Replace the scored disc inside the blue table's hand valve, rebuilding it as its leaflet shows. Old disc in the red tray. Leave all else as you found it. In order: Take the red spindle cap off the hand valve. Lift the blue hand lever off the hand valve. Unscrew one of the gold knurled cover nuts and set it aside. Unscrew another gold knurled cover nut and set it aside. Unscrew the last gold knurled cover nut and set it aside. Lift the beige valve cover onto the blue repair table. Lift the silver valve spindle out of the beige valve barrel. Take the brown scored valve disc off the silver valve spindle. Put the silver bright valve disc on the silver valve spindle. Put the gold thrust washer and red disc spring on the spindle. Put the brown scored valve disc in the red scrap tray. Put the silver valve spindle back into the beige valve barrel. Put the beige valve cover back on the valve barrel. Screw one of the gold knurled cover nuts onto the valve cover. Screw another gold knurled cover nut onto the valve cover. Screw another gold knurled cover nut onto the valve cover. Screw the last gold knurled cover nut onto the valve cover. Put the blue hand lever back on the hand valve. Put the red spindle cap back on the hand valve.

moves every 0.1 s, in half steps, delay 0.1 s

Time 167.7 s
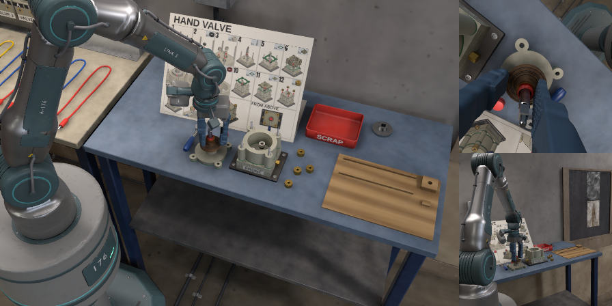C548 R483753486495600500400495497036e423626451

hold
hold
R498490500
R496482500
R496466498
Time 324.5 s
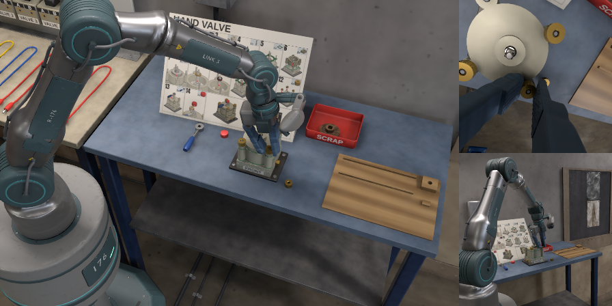C548 R529740466520598496595480478018e436631445

R500502498500498500510
hold
hold
hold
R494504498
hold
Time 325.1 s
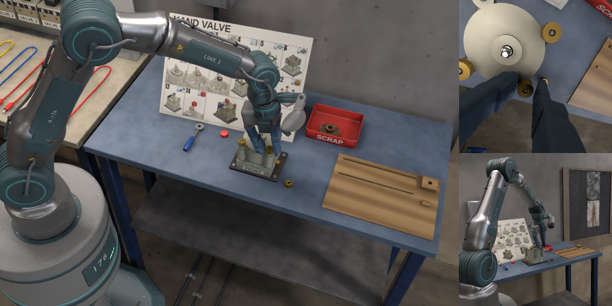C548 R530740466520598496596480479026e436631444

R494500498
R496492498
R498480498
R500462498
R500454498500482498500
R500462502500446500500
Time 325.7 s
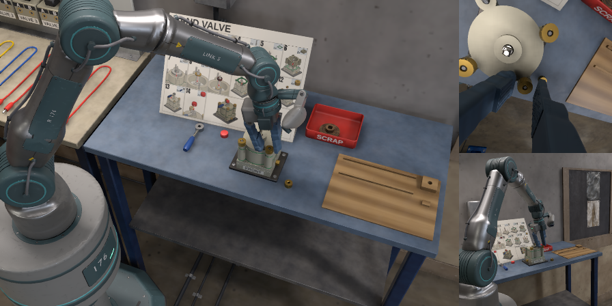C548 R530736466520598496596480479029e434630444

R504474502500416500500
R512488499500400500500
R518494493502394500500
R518498491502390500500
R517496489502388498500
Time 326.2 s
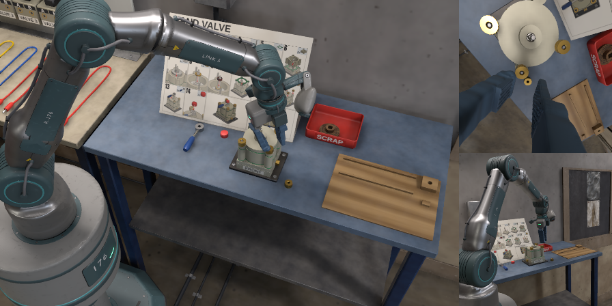C548 R532731466517598510586480547029e435630440

R513498487502388498500
R511500487502388500500
R507508488500388500500
R503518488500388500500
R497524488502388500500
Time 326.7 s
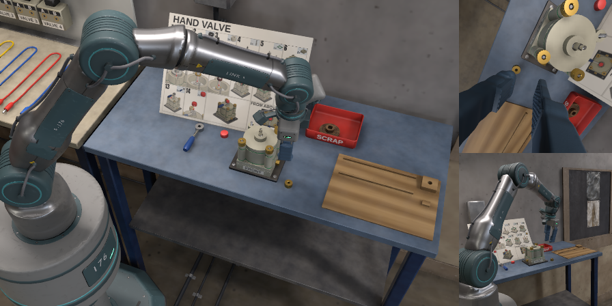C548 R537732463501598520505480598029e446637437

R493528488502388500500
R492528490500388500500
R494536490500398500500
R496556490500420500500
R498574490500446500500
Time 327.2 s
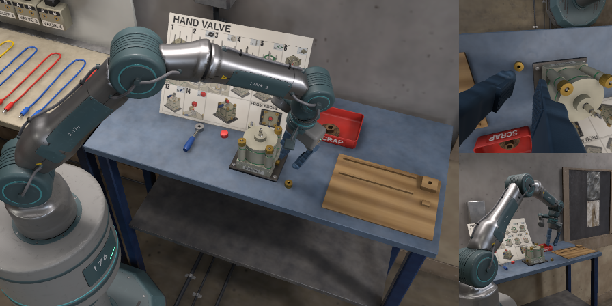C548 R536740460483598512421479558029e457647439

R500582494500474500500
R500570498
R498540498
hold
hold
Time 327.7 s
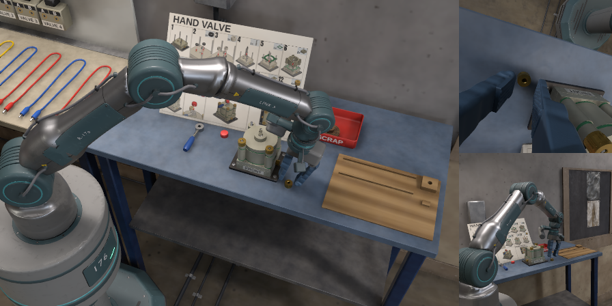C548 R536758459480598508409479536029e463655441

hold
hold
R498514498
R498528496
R498532496
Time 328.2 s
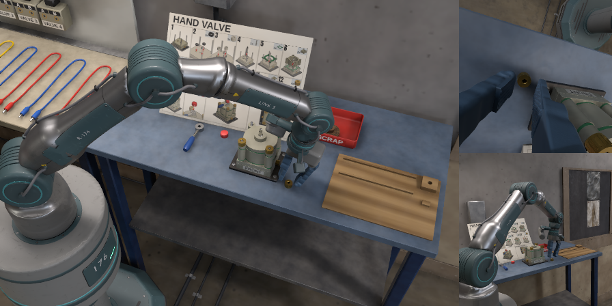C548 R536759459481598508409479537029e463655441

R500522496
R500512496
R502502496
hold
R500500498
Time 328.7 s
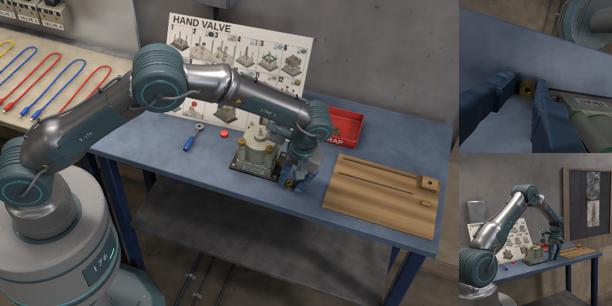C548 R537764458481598508409479537027e465657441

hold
hold
R500500498500500500473
hold
hold
hold
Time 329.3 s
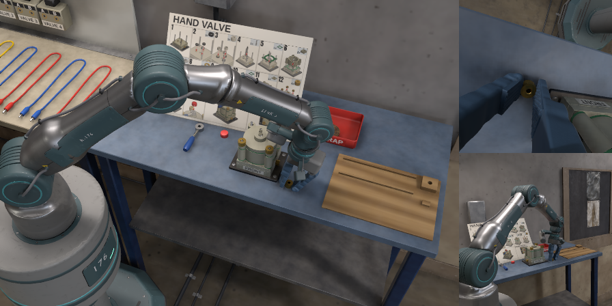C548 R537764458481598508409479537018e465658441

R496490498
R496478498
R496448500
R496416502
R492390504
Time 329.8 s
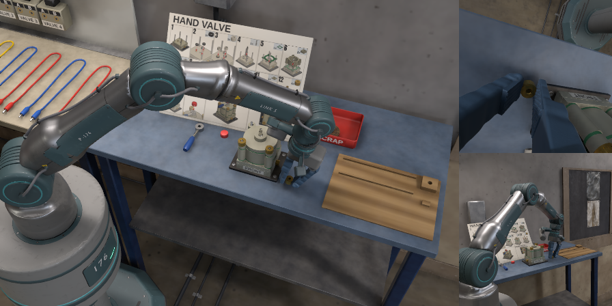C548 R537758458481598508409479537018e464656441

R488378511
R481382517500482502500
R473400523500452502500
R465430532500424500500
R460460540500402500500
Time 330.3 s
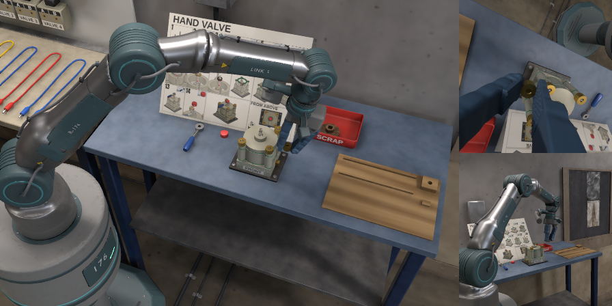C548 R533730463480598503403480516018e455646442

R456480544500392502500
R456492546500388502500
R458496548500388500500
R460498552500388500500
R463498554500388500500
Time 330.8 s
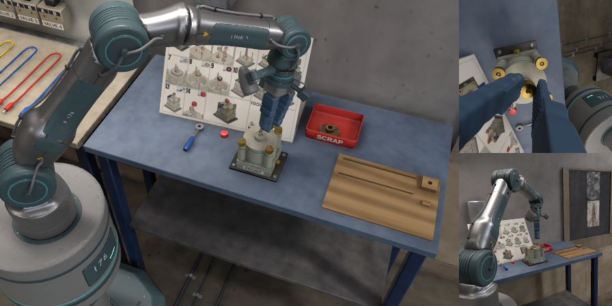C548 R523727475486598485434479428018e446640451

R463498554500388500500
R466502548500396500500
R476510539502410500500
R487514525502436500500
R494506510500468500500
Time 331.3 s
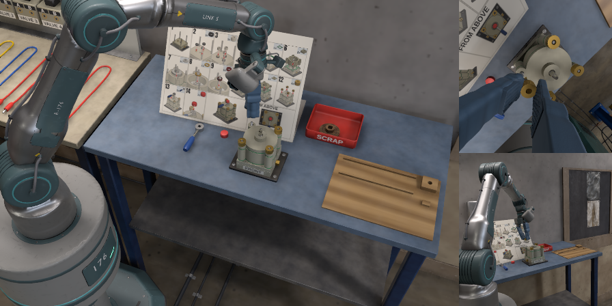C548 R515728488503598479517479404018e435634457

hold
R498496498
hold
hold
R500514498
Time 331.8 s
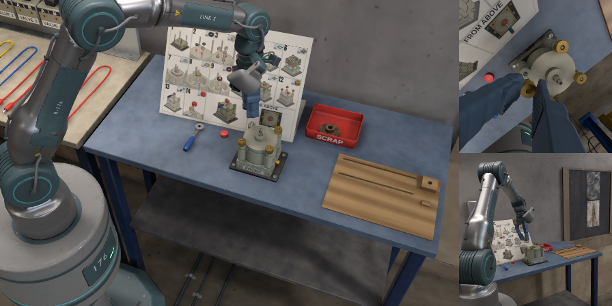C548 R515729488505598479525479406018e433633457

R504530498
R502534496
R500524498
R496516498502500498500
R498512500
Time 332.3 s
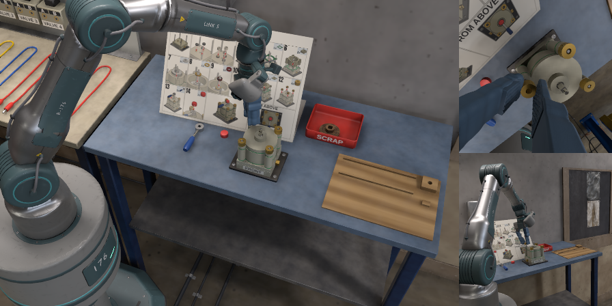C548 R516736488505598479525479405018e436635458

R498506498
hold
hold
hold
R498502500
R496506498500508500500
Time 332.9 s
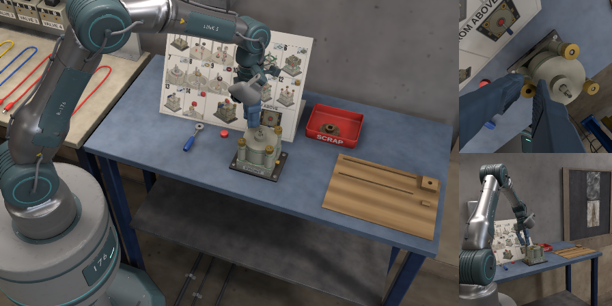C548 R516738488505598480525479405018e436635458

R492506498500548500500
R488500499500592500500
R488498501500616500500
R486498503500622500500
R488498507500622500500
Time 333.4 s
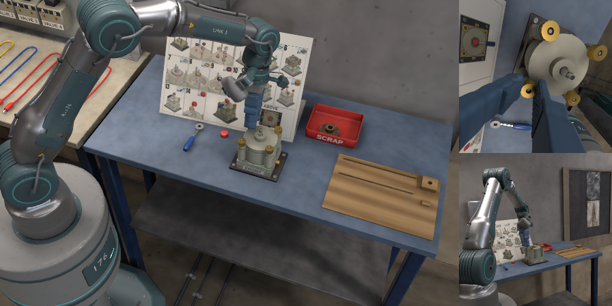C548 R514739488492598481461479410018e440638459

R490498508500620500500
R492498510500620500500
R495498512500620500500
R497498512500622500500
R501498512500622500500
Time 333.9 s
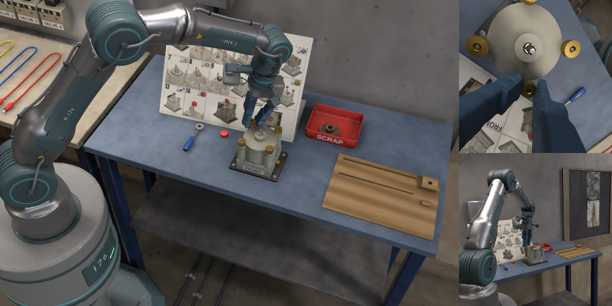C548 R512739490479598499402479493018e444640456

R503498512498620500500
R505498512498620500500
R506500510500620500500
R508500508500622498500
R510500506500622500500
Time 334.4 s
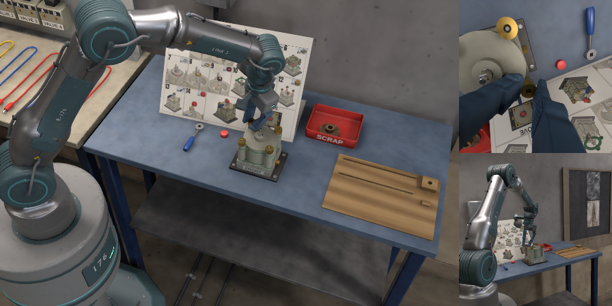C548 R513739493489598518449479584018e441636451

R512500503500620500500
R512500499500620500500
R512500497500618500500
R510500496498614500500
R508500494498612500500
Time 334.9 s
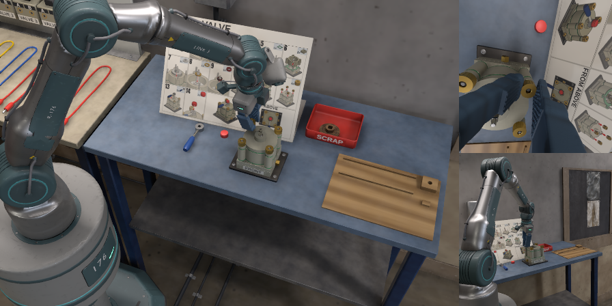C548 R516739493510598518551479584018e433630449

R508500492500610498500
R506500490500610498500
R503500488500610498500
R501500488500610500500
R499500488500610500500
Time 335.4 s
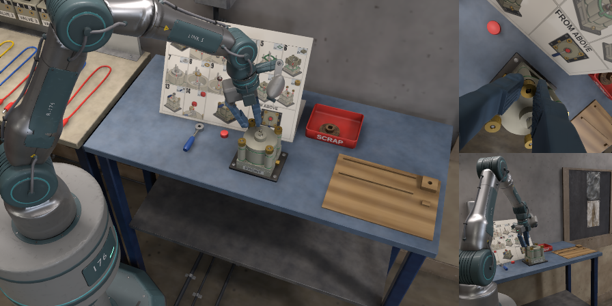C548 R518739491520598501598480502018e430629452

R495500488500614498500
R496500490498596498500
R498500494498554500500
hold
R500500498
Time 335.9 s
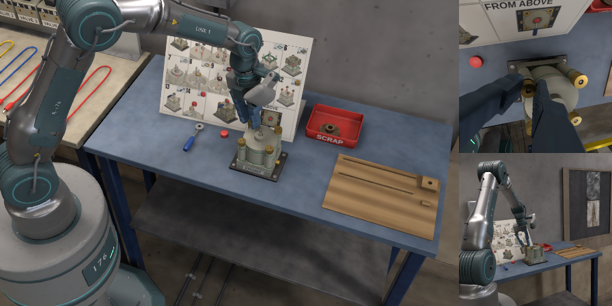C548 R517739489515598486573480435018e433632456

hold
R500500498500498498511
hold
hold
R498498498500500500500
R498492498500494500500
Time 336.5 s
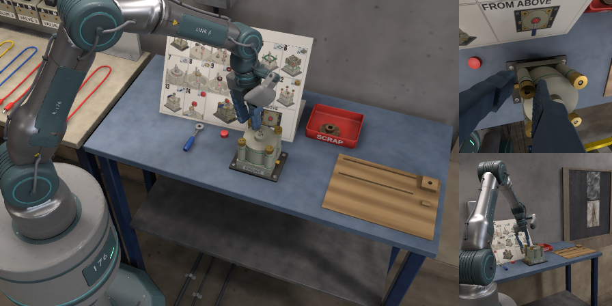C548 R518740489516598486573479435029e433632457

R502486498500478500500
R504484500500452500500
R504490506500418500500
R503494512502394500500
R501496514502386500500
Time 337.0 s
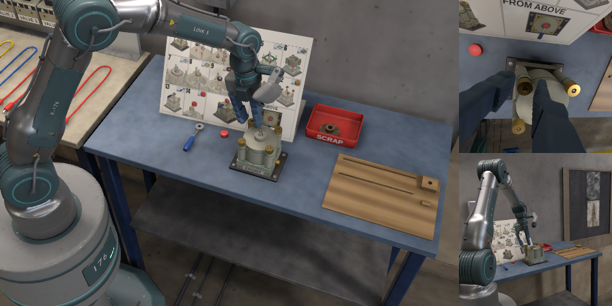C548 R519738489519598492591480464029e431631455

R499498514502386500500
R493498514502388500500
R491496512502388498500
R488494511502388498500
R486496509502388500500
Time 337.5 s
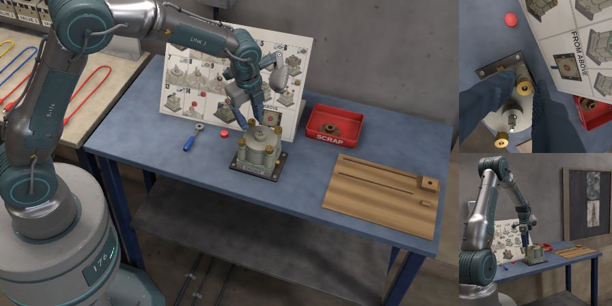C548 R518738493516598512579480558029e430629450

R484498507502386500500
R482498503502382500500
R482496499500382500500
R482496497500382500500
R482498495500382502500
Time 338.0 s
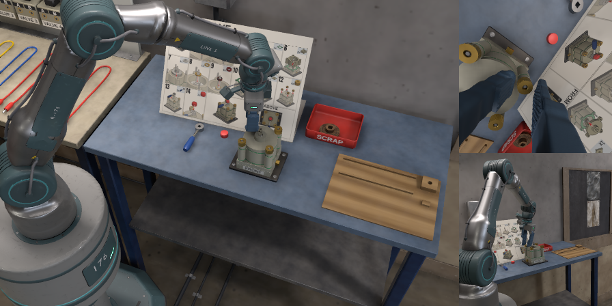C548 R515737495498598520489480597029e436632450

R484498491502382502500
R487498487502384502500
R489496484500384500500
R491496484500384500500
R493496484500382500500
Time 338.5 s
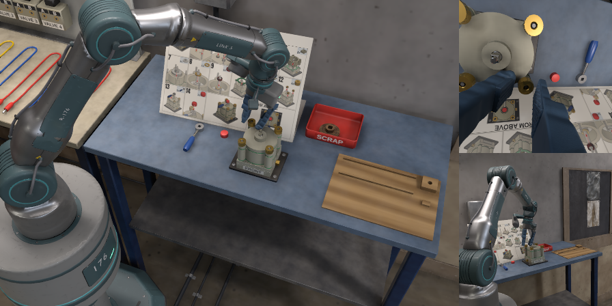C548 R512738492481598508410479538029e442638453

R499498482500382500500
R501498484500384500500
R505498484500384500500
R507496488500384500500
R510496490500384500500
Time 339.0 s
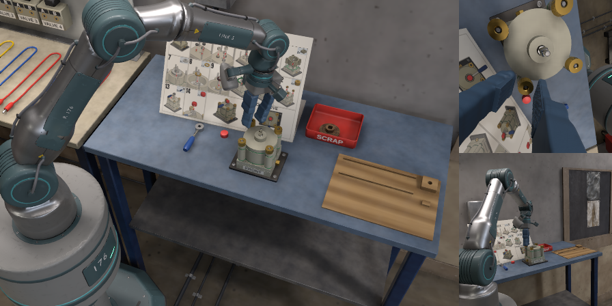C548 R512738488484598488424479439029e442639458

R512498491500388498500
R510506498498404498500
R508510502498428498500
R504508502500462500500
hold
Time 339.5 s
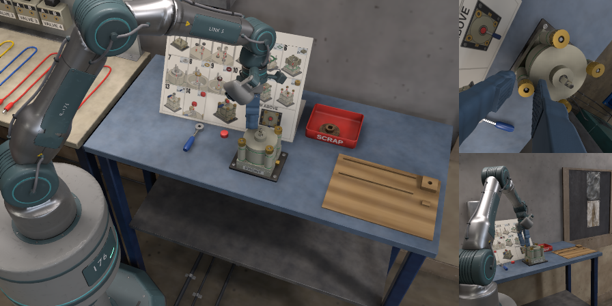C548 R515739487500598479501479402029e438637459

hold
hold
R496496500500500498471
hold
hold
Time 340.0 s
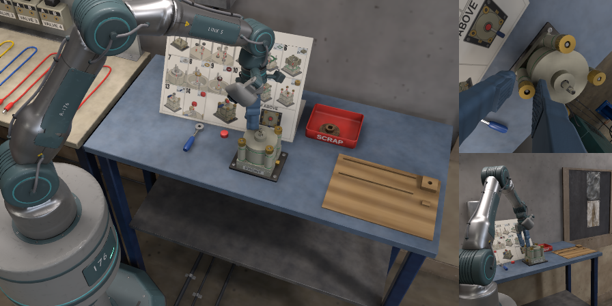C548 R515739487501598479506479402029e438637459

R498498498
hold
hold
R498496496500510500500
R494498496500552500500
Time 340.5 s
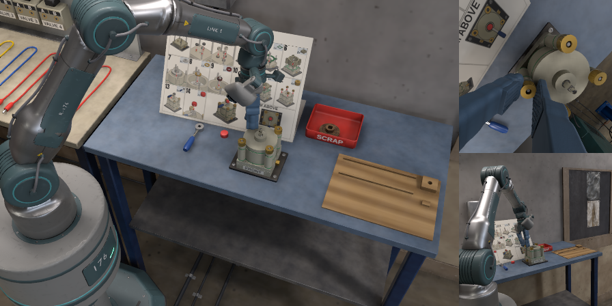C548 R515739488501598479506479402018e438636459

R488498499500594500500
R486498501500614500500
R488498503500618500500
R490498506500618500500
R490498508500618500500
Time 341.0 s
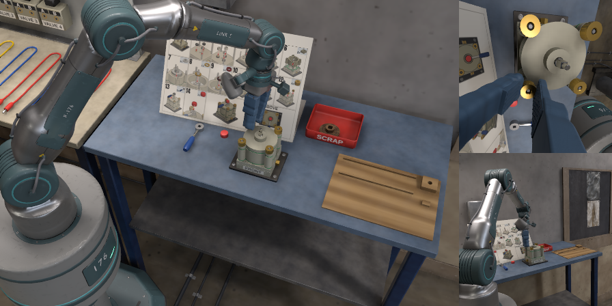C548 R513740488487598484437479425018e442640459

R494498510500618500500
R496498510500618500500
R499498512500616500500
R503498512500616500500
R505498512500618500500
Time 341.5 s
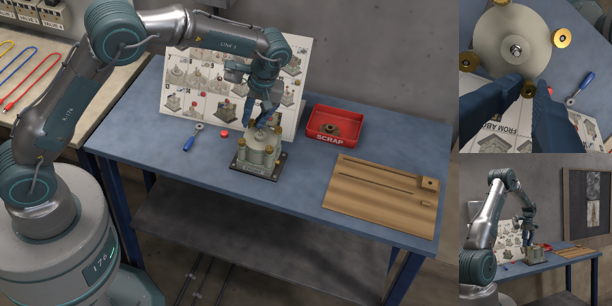C548 R512740491480598504404479518018e444639454

R506498510500618500500
R508498508500616500500
R510498506500616500500
R512498503500616500500
R512500501500616500500
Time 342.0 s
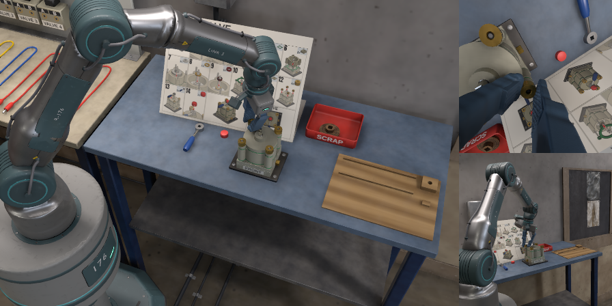C548 R514740493494598520469479593018e438634450

R512500497500616500500
R512500495500616500500
R512500493500614500500
R510500492498612500500
R508500490498610500500
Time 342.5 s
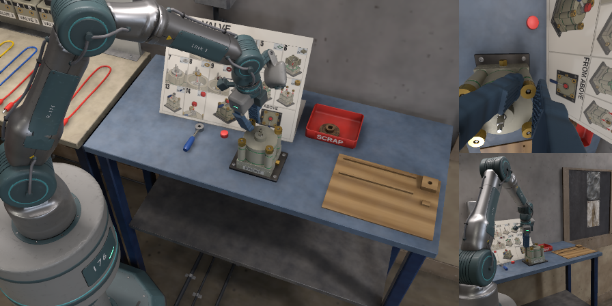C548 R517740493514598516566479573018e431630450

R505500488500610498500
R503500486500610498500
R501500486500610498500
R497500486500612498500
R495500486498612498500
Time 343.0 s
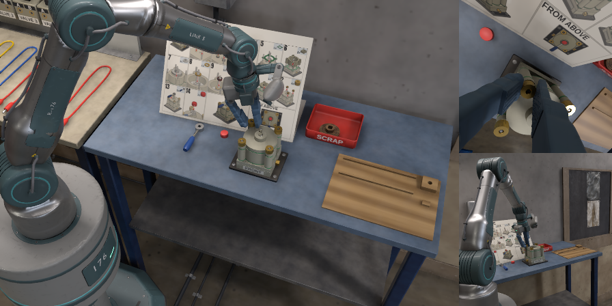C548 R518740491520598497597480484018e430630454

R496500490498578500500
R498500494498534500500
hold
R500500496500500498500
hold
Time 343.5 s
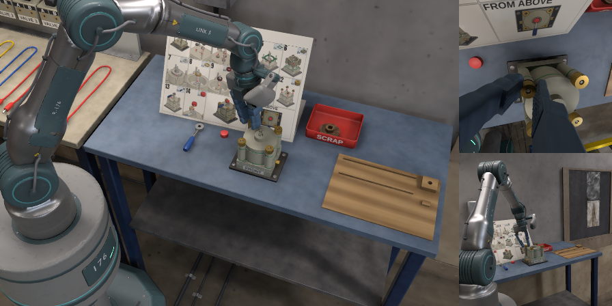C548 R517740489515598486573480435018e433633457

hold
R500500498498500500510
hold
hold
hold
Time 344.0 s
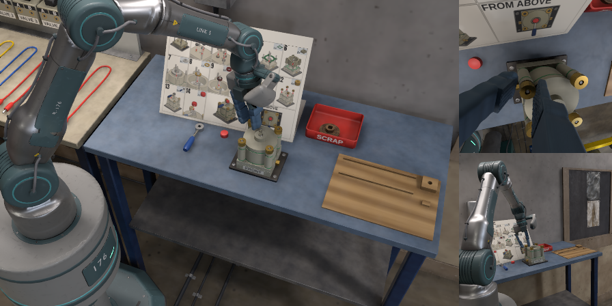C548 R518740489515598486573479435028e433633457

R496496498500498500500
R500490498500486500500
R504484498500470500500
R506484502502438500500
R504492508502404500500
